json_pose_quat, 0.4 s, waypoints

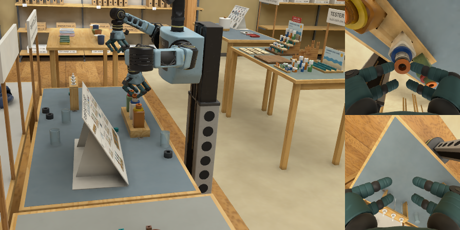R 292 -403 250, 0 0 -100, -65 76 0, 33, tips 19 -25 109, 19 25 110, -19 24 109, -19 -25 109. L 249 56 137, -15 -17 -97, 71 -70 1, 23, tips 19 19 109, 19 -20 109, -19 -15 107, -19 15 107. Base. Camera 549 1826 728, -24 -90 -35, -97 24 5
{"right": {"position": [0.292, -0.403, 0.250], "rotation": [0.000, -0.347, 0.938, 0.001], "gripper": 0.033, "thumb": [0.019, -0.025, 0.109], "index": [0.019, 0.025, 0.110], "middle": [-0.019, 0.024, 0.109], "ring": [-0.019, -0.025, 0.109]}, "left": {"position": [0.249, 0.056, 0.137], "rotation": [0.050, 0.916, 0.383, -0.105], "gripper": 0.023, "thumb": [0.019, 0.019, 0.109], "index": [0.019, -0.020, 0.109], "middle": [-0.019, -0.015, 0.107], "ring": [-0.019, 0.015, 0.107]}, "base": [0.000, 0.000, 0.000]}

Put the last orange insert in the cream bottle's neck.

{"right": {"position": [0.292, -0.402, 0.250], "thumb": [0.019, -0.026, 0.110], "index": [0.019, 0.024, 0.109]}, "left": {"position": [0.252, 0.058, 0.132], "rotation": [0.034, 0.921, 0.384, -0.056], "gripper": 0.008, "thumb": [0.019, 0.017, 0.108], "index": [0.019, -0.017, 0.108]}}
